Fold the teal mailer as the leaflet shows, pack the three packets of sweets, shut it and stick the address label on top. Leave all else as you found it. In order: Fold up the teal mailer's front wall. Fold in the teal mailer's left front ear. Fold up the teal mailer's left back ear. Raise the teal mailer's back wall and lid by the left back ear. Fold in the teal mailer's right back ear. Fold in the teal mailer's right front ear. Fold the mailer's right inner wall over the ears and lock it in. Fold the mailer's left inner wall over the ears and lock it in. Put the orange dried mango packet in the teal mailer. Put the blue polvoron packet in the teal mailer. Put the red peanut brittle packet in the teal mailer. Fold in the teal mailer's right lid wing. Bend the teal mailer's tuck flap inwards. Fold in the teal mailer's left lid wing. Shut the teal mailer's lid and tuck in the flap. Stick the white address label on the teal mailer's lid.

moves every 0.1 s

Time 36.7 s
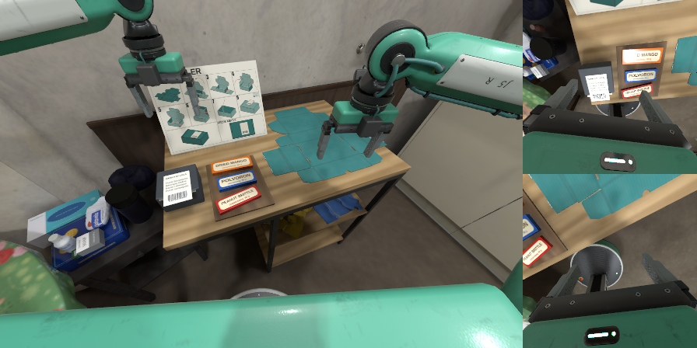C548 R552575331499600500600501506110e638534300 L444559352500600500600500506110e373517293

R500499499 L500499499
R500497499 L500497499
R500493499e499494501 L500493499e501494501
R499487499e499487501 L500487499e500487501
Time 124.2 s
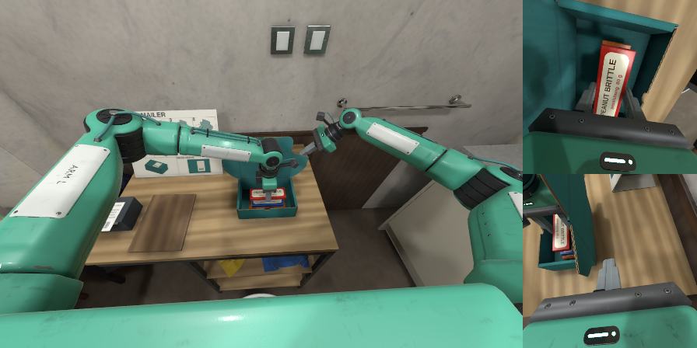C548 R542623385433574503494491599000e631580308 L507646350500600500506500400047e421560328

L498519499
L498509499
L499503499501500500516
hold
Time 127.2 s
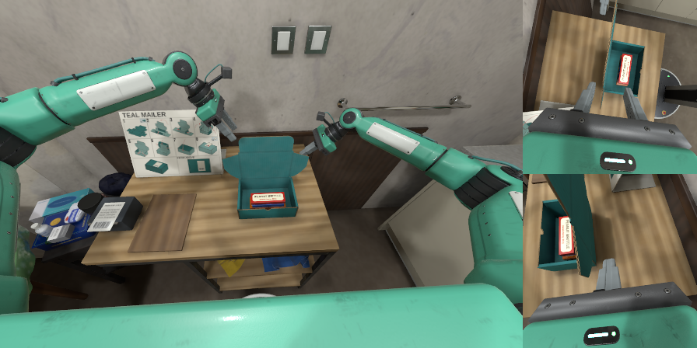C548 R542622385433574503494491599000e631580308 L478584368550586504506501400050e378547308

hold
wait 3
L500500499
hold
hold
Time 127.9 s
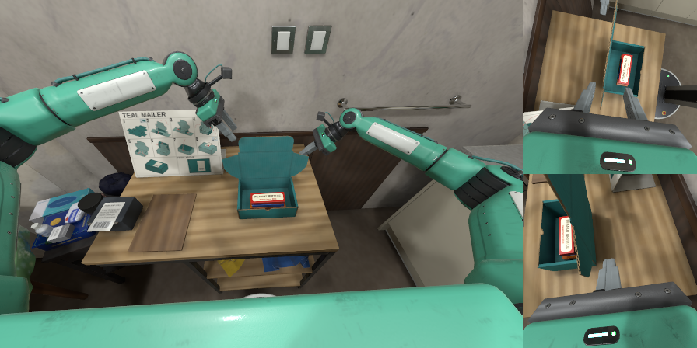C548 R542622385433574503494491599000e631580308 L478585368550587504506501400050e378547308

L500499498
hold
L501502499
L508514502
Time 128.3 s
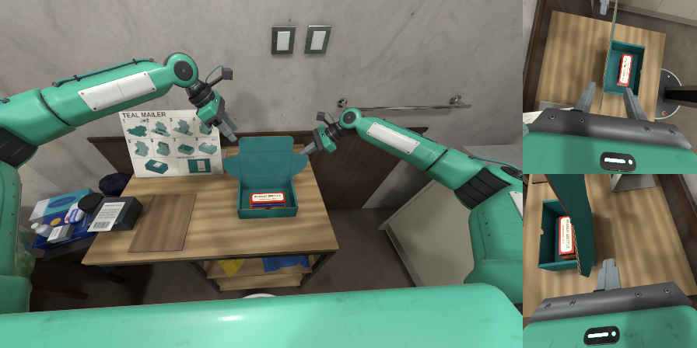C548 R542622385433574503494491599000e631580308 L479586368550587504506501400050e378547308

L515527505499500500500
L519533506e517513513
L518532505499500500500
L511519503
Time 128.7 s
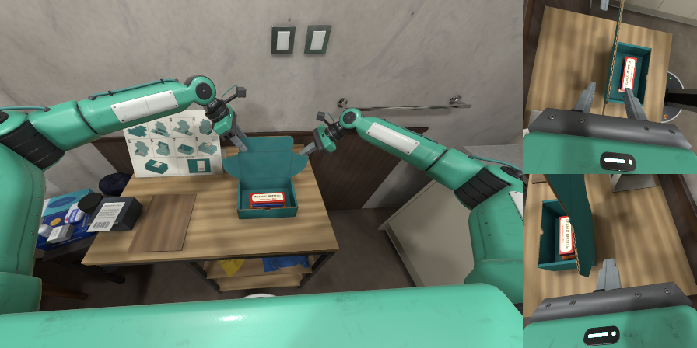C548 R542623385433574502494491599000e631580308 L487600371550587502506499400050e384553313

L503506500500500500460
L499499498500499500460
L499498498500499500460
L499498499500500500471
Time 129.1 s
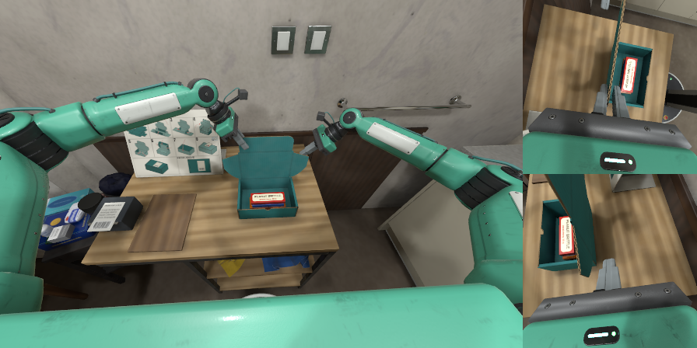C548 R542622385433574503494491599000e631580308 L487600371550587502506499400003e385554313

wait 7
L499498499
hold
hold
R494498494
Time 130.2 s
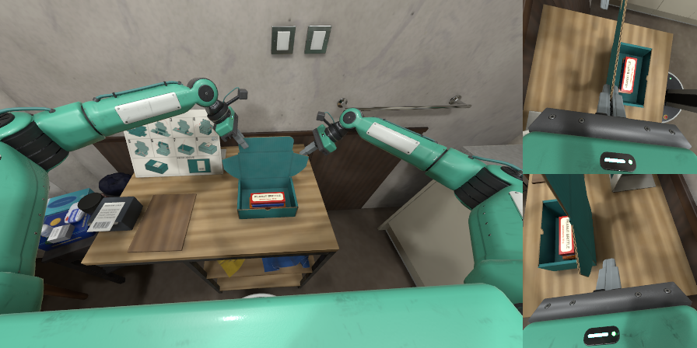C548 R542622385433574503494491599000e631580308 L487600371550587502506499400002e385554313

R491498487502500500500
R499498479507500499500
R509499473512501498500
R509499469516501497500
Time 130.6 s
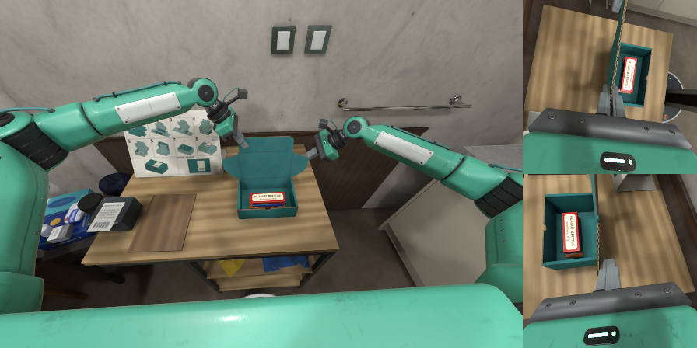C548 R543622376435575513495479598000e638579301 L487600371550587502505499400002e385554313

R503499469517501496500
R493500471518502496500
R485499474518502495500
R477499478518502495500
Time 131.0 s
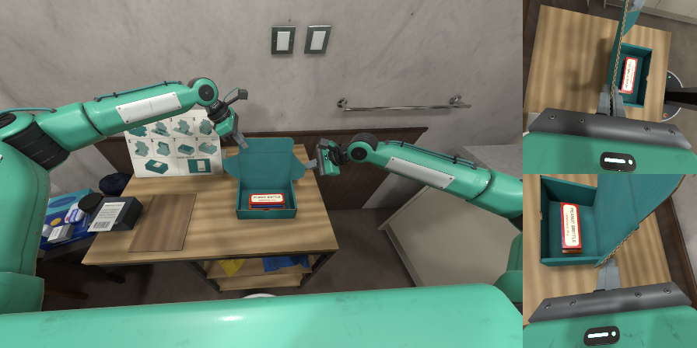C548 R539622365441572535495453588000e646578291 L487600371550587500504498400002e385554314

R472500484518503495500
R471499492516503495500
R471498500514503496500 L500499500501498499500
R473498508512504496500 L500499500
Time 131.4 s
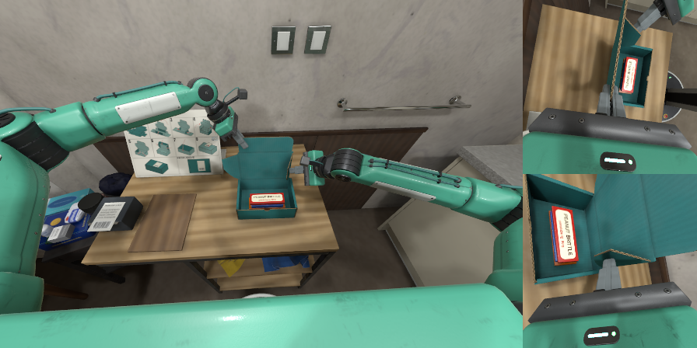C548 R528622363447566554495435576000e642583295 L487600371550587501505499400002e385554314

R475499513511504497500e476515523
R480499514508503497500e479512520
R486499513506503498500e483510515
R492499510504502498500e488507510
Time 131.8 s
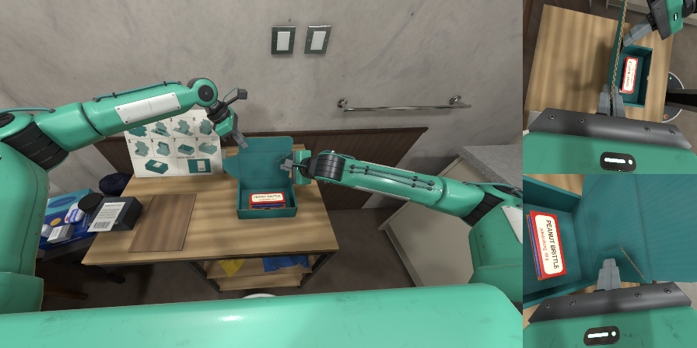C548 R522622368452562563496427569000e634588302 L487600371550587502506499400002e385554313

R498497504501501499500
R514489486493498502500
R530478468487496504500
R535467465488497503500
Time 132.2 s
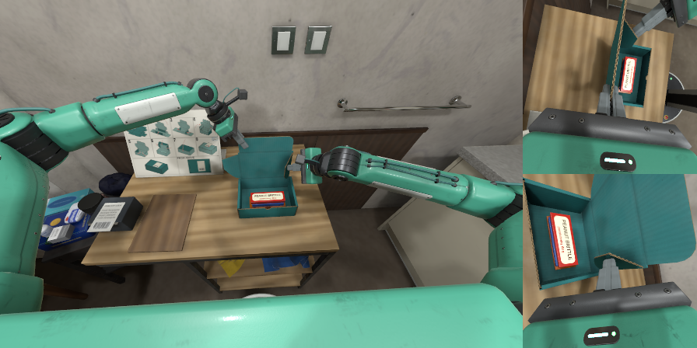C548 R529616360449567555496435576000e640583297 L487600371550587502506499400002e385554313

R529461474491498501500
R516460495484499499500
R503461515474500499540
R495460528466500499540
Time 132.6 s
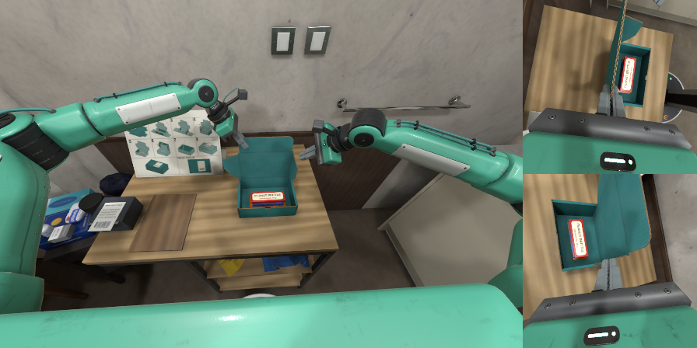C548 R535600361449579533496459591012e643571296 L487600371550587502506499400002e385554314

R491461530465499499540
R488470525470499499527
R486484518477499499500
R483506510487500499500
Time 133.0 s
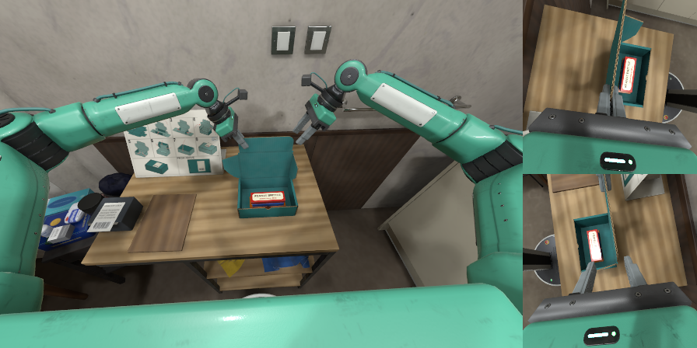C548 R530590371450587498494499600050e627565314 L487600371550587502506499400002e385554313

R480525505e483508513
R479535502500500500500
R480534501
R487521500
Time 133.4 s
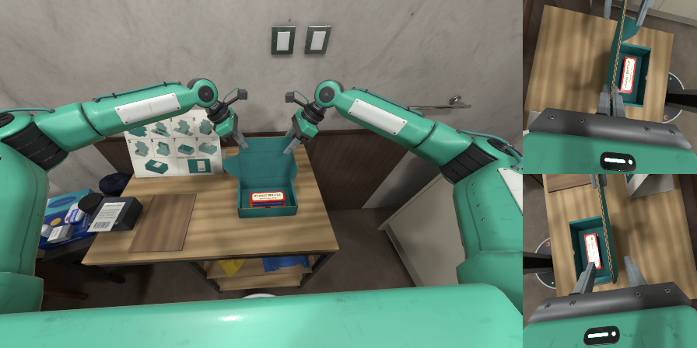C548 R521604373450587496494501600050e621570318 L487600371550587502506499400002e385554313

R495506499500500500460
R499499499500500500460
R500498499500500500462
hold
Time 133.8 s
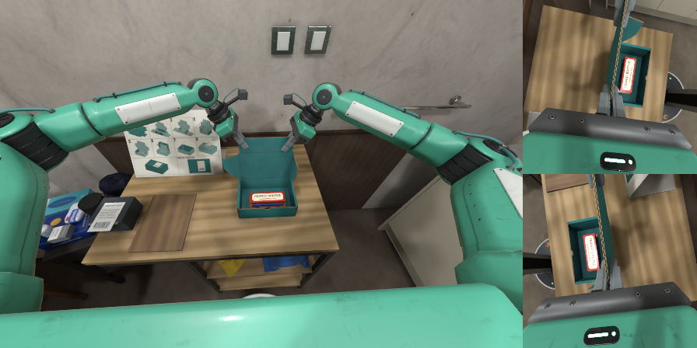C548 R521605373450587496494501600003e620571319 L487600371550587502505499400002e385554313

hold
hold
hold
hold
L499499500501499500528
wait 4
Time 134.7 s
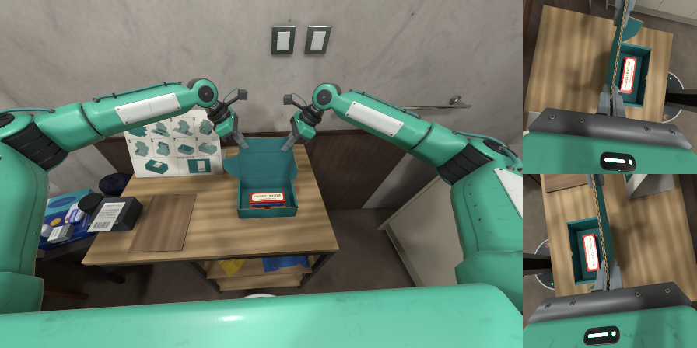C548 R521605373450587496494501600002e620571319 L487600371550587502506499400002e385554313

hold
R500499498
hold
L486499499500500499500
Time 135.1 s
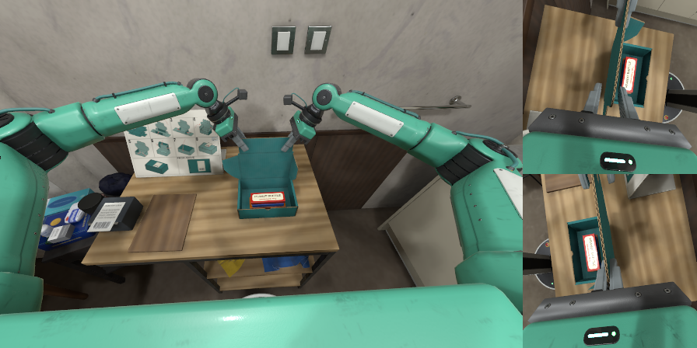C548 R521605373450587496494501600002e620571319 L487600371550587503506500400030e385554313

L462499499501500498500
L452509506504500494470e467516477
L461525519508501487500e473532478
L478541523508501485500e485542485
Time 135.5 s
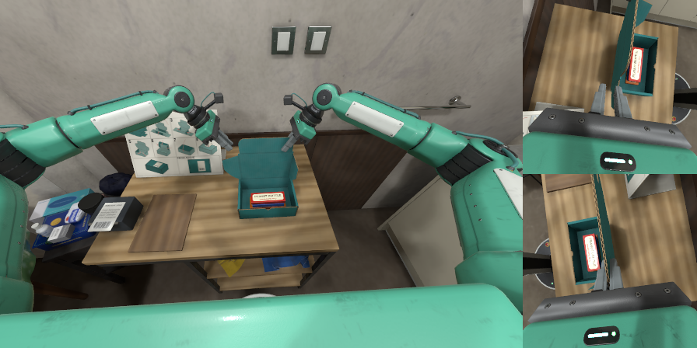C548 R521605373450587496494501600002e620571319 L471605375559581508506505400004e373562305

L496552513506500490500e497540493
L503544496507500496500e496526493
L498521479510500501500
L494503470514499504500
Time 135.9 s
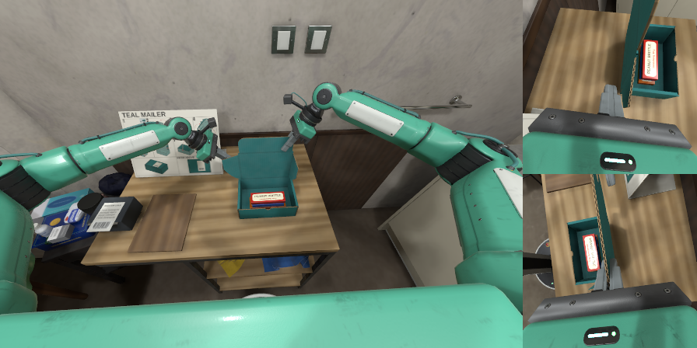C548 R521605373450587496494501600002e620570319 L469621374565574516506516401000e368572298

L497499468516499505500
L506500470517499506500
R501499501501502500500 L514501474517498507500
L522500478518497507500
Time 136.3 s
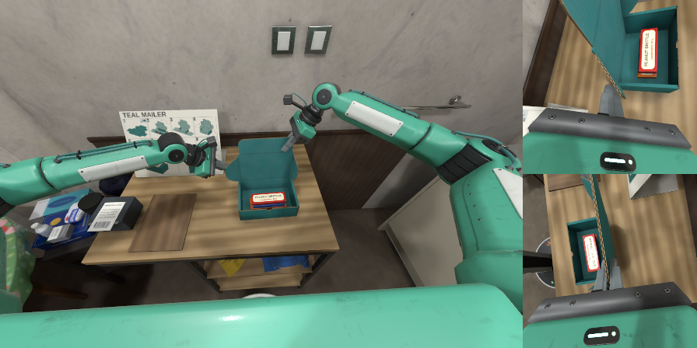C548 R521605373450587495492501600002e620571319 L470621363557573537506541409000e362569292

L528500483517497507500
L530500491516497507500
L529499499514497506500
L527498507513496505500
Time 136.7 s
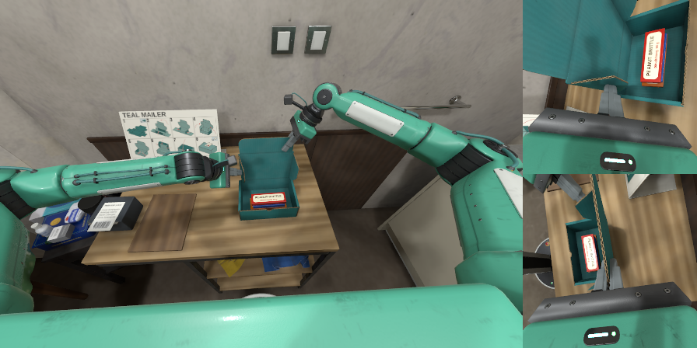C548 R521605373450587496493501600002e620571319 L480622359549568554505560420000e368575298

L525498513511496505500
L520498516509497505500
L514499515507497504500
L508500513505497502500
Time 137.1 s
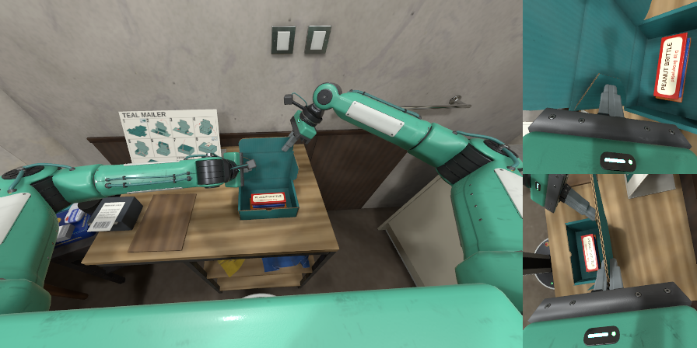C548 R521605373450587496494501600002e620571319 L489621365541562567504572430000e377580305

L505499509503498501500
L502499505
hold
R498499497
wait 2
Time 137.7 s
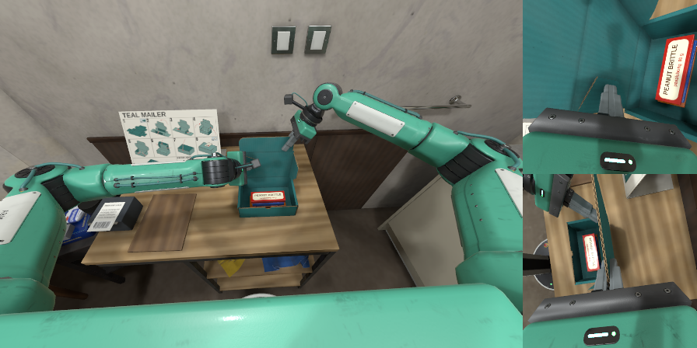C548 R521605373450587497495500600002e620570319 L491621368538560570505574433000e379581307

L487491483493503497500e482484490
L474481465486506495500
L470473463489504495500
L474472470493499496500
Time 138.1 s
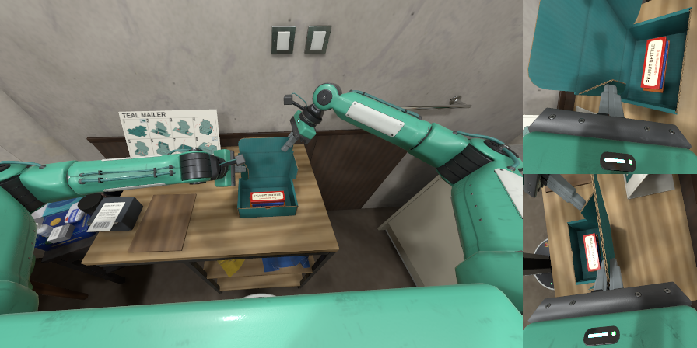C548 R521605373450587497494500600002e620571319 L483615357545566560505565424000e368572299

L476483483488494493500
L477497496480489488500
L478509507473485484500
L479516513469482481500
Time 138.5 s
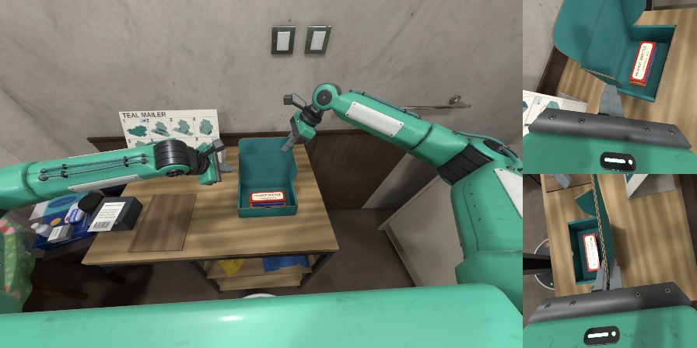C548 R521605373450587497494501600002e620571319 L473612354549573548526540412000e360569291

L481518514469482480500
L482517514470482481500
L483518515469481481500e500511497
L486520516467481480500e503515500
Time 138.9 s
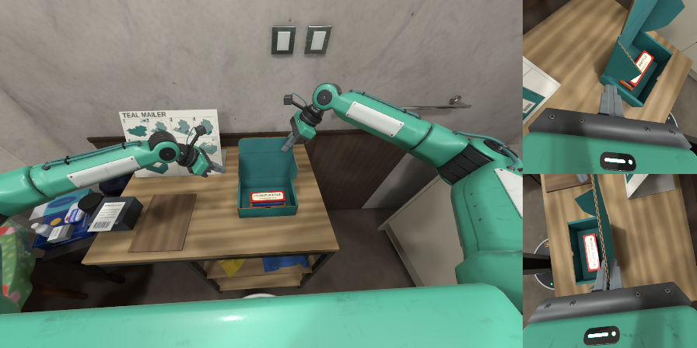C548 R521605373450587497494500600002e620571319 L465620361561574528555486418000e359574287

L492523516468482481500e508519505
L499525517470483483500
L509527518471483484500
L517530519470484485500
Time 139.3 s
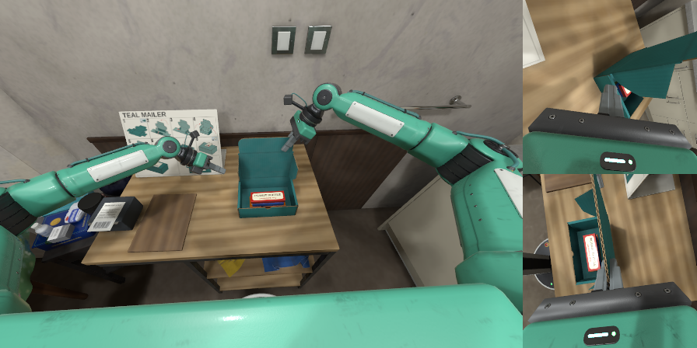C548 R521605373450587497494500600002e620571319 L464631369575565513562438452000e364583290

L521533520470484486500
R500499499502500500500 L522533519472485487500
R500500498516500501500 L524530513478488489500e531527515
R501501497531500501500 L526523505486492492500e525520511
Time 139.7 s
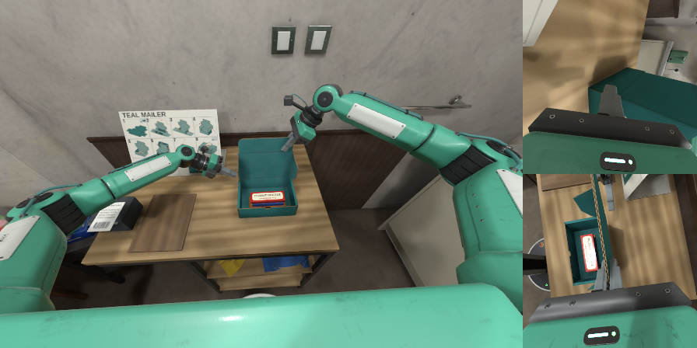C548 R521605373450587500494496600002e623571317 L472644376584554505554416492000e377596298

R502502496539500502500 L527517496493496496500
R501503497541501502500 L526514492
R500504498540500502500 L517507494
R499504497537500502500 L507504495500500501500
